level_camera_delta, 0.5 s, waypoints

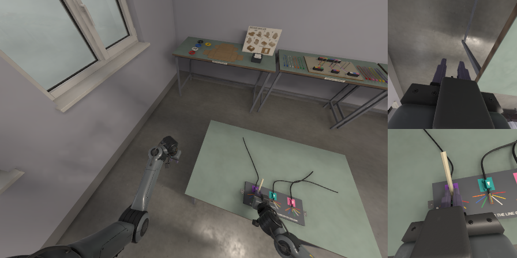R 369 813 135, 25 71 66, 94 -2 -33, 8. L -125 799 330, 0 100 0, 95 0 -32, 30. Base. Camera 866, 0 81 59, 100 0 0

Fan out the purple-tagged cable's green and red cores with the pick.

R491501502501500502492 L498500500500500500500 B500500500
